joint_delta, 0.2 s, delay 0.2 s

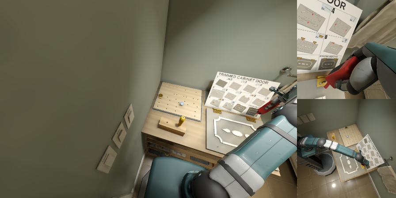R joints 39 57 53 40 5, 646 -455 205, -5 11 -99, 72 -68 -11, 36, tips 15 21 124, 20 73 125, 3 71 126. Torso joints 671. Base. Camera 13 194 816, 60 18 -78, 28 -96 0

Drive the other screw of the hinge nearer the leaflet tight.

R494483536474486485t504541484i500474492m502484494 B500500500
